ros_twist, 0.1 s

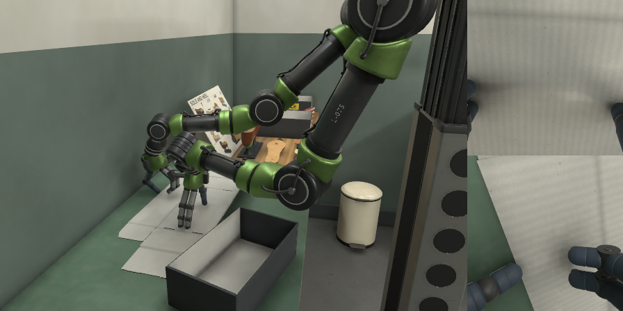R 673 -136 8, -30 6 -95, -93 19 30, 39, tips 0 -28 129, 12 28 130, -12 27 130. L 527 -23 15, 3 1 -100, -10 -100 -1, 126, tips 0 75 145, 12 -74 146, -12 -74 147. Base. Camera 186 905 552, 22 -92 -34, -97 -23 0

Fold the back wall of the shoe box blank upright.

right_twist: {linear: {x: -0.031, y: 0.001, z: 0.007}, angular: {x: 0.00, y: 0.00, z: 0.00}}
right_gripper: {position: 0.039}
right_thumb: {thumb_x: 0.000, thumb_y: -0.009, thumb_z: 0.005}
right_index: {index_x: 0.000, index_y: 0.000, index_z: 0.000}
right_middle: {middle_x: 0.000, middle_y: 0.000, middle_z: 0.000}
left_twist: {linear: {x: 0.005, y: -0.002, z: -0.001}, angular: {x: 0.00, y: 0.00, z: 0.00}}
left_gripper: {position: 0.117}
left_thumb: {thumb_x: 0.000, thumb_y: 0.000, thumb_z: 0.000}
left_index: {index_x: 0.000, index_y: 0.000, index_z: 0.000}
left_middle: {middle_x: 0.000, middle_y: 0.000, middle_z: 0.000}
cmd_vel: {linear: {x: 0.000, y: 0.000}, angular: {z: 0.00}}
